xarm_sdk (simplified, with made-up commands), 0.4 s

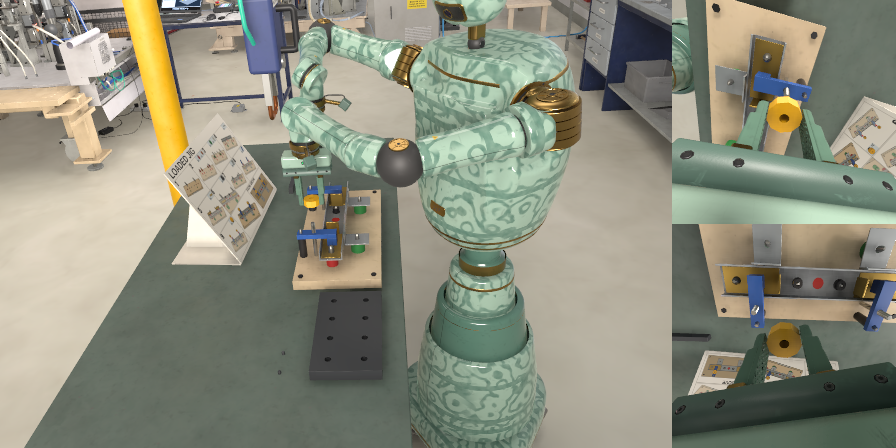R 337 -281 1080, 1 1 -100, 26 97 1, 37. L 432 -115 1049, -1 -1 -100, 86 -50 -1, 37. Base. Camera 885 1032 1693, -35 -79 -50, -89 45 -8
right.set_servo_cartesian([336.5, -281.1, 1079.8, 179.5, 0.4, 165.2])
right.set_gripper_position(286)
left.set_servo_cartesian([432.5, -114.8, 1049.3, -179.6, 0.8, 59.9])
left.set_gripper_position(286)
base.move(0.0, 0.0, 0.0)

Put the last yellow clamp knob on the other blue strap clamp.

right.set_servo_cartesian([337.2, -280.1, 1079.9, 179.7, 0.4, 165.2])
right.set_gripper_position(2)
left.set_servo_cartesian([433.3, -113.6, 1049.2, -179.6, 0.9, 59.9])
left.set_gripper_position(211)
base.move(-3.3, -3.1, -0.5)
